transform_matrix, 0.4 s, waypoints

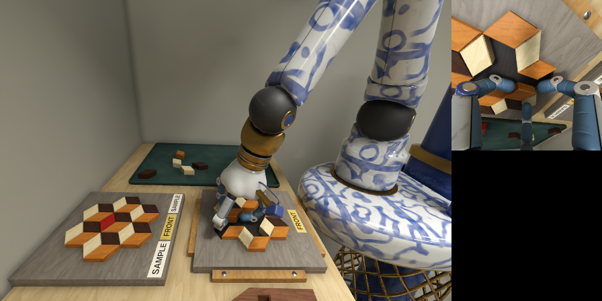R 428 120 25, 21 -11 -97, 98 -3 21, 42, tips 0 -30 133, 24 14 132, -25 15 133. Base. Camera 462 467 338, -5 -91 -41, -100 3 5
matrix: 0.049 0.976 0.210 0.428 0.994 -0.026 -0.110 0.120 -0.102 0.214 -0.971 0.025; gripper: 0.042; thumb: 0.000 -0.030 0.133; index: 0.024 0.014 0.132; middle: -0.025 0.015 0.133
base: 0.000 0.000 0.000

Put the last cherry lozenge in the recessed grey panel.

matrix: 0.049 0.976 0.210 0.432 0.994 -0.026 -0.110 0.114 -0.102 0.214 -0.971 0.026; gripper: 0.043; index: 0.025 0.014 0.132; middle: -0.025 0.015 0.132
